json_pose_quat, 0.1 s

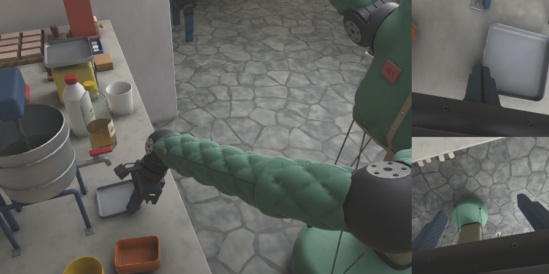R 668 -321 1211, 0 0 -100, 0 -100 0, 110. L 912 -40 869, 49 -1 -87, -1 -100 0, 2. Camera 925 572 1593, -26 -72 -64, -94 34 -1
{"right": {"position": [0.668, -0.321, 1.211], "rotation": [0.000, 1.000, -0.001, 0.000], "gripper": 0.110}, "left": {"position": [0.912, -0.040, 0.869], "rotation": [0.003, 0.967, -0.007, 0.255], "gripper": 0.002}}

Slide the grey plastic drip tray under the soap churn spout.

{"right": {"position": [0.667, -0.321, 1.212]}, "left": {"position": [0.910, -0.039, 0.861], "rotation": [0.002, 0.967, -0.005, 0.254], "gripper": 0.000}}
